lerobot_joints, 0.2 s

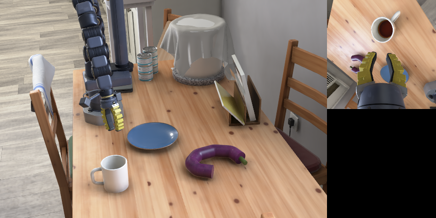R joints 0 9 7 29 -13 7 59, 426 -2 191, 30 9 -95, -78 -55 -30, 25. Camera 1686 -117 913, -86 19 -47, 24 97 -5
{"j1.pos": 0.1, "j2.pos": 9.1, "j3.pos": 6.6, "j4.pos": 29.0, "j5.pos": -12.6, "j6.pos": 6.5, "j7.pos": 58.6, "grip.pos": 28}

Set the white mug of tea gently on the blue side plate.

{"j1.pos": 12.4, "j2.pos": 9.7, "j3.pos": 11.4, "j4.pos": 32.7, "j5.pos": -17.1, "j6.pos": -2.1, "j7.pos": 53.4, "grip.pos": 26}
